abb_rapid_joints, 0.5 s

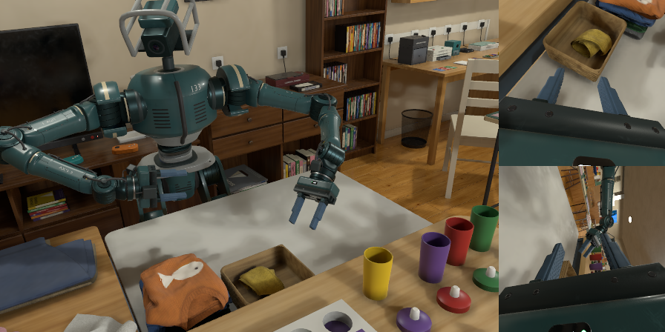R joints 89 65 -115 120 9 31 150, 374 -71 957, 6 99 -14, 0 14 99, 60. L joints 73 53 -84 84 -65 40 -53, 595 197 880, 41 -66 -63, -88 -46 -10, 55. Torso joints 338. Base. Camera 1430 -260 1496, -85 32 -42, 37 93 -6
T_ROB_R: MoveAbsJ [89.2,64.6,-115.0,119.8,8.7,30.9,149.7], vmax, fine, tool0;
T_ROB_R: g_MoveTo 59.7;
T_ROB_L: MoveAbsJ [73.2,53.4,-83.5,83.7,-65.3,39.6,-52.9], vmax, fine, tool0;
T_ROB_L: g_MoveTo 55.0;
Set_torso [338.2];
Set_base [0.0,0.0,0.0];

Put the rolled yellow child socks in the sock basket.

T_ROB_L: MoveAbsJ [56.3,61.0,-71.1,88.9,-47.3,29.8,-69.2], vmax, fine, tool0;
T_ROB_L: g_MoveTo 60.0;
Set_base [-0.1,0.2,0.0];
